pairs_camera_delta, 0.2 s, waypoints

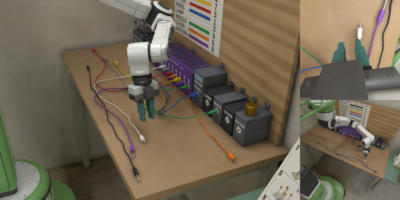R -10 58 1210, 12 94 33, -85 26 -45, 24. Base. Camera 1553, -2 -88 -48

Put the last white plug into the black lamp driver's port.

position x=-15 y=+17 z=-11 rotation rx=+0.1 ry=+6.7 rz=+3.8 | base forward=+0 left=+0 turn_left=+0.0
